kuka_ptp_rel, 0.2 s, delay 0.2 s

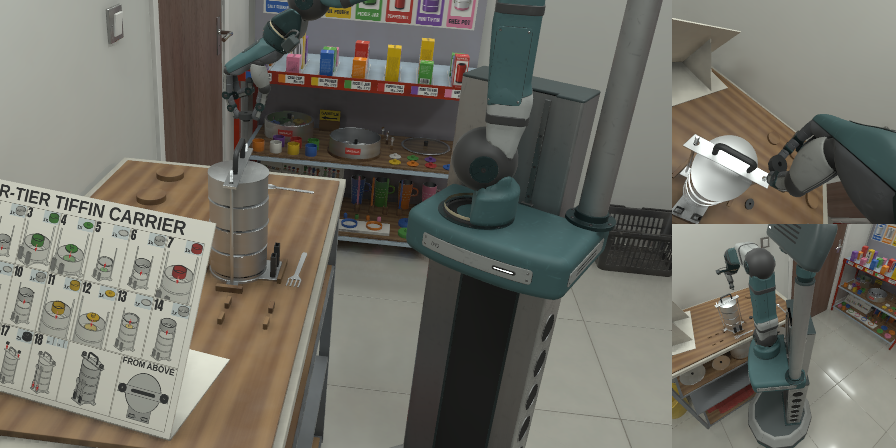R joints 66 -8 120 34 1, 249 -395 1216, -1 4 -100, 39 -92 -4, 11, tips 15 30 124, 15 67 125, 7 44 63. Torso joints 701. Base. Camera 1176 459 1620, -74 -51 -45, -59 80 6

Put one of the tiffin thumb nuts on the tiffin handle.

PTP_REL {A1 0.22, A2 0.20, A3 0.09, A4 -0.31, A5 -0.17}
GRIP(0.0)
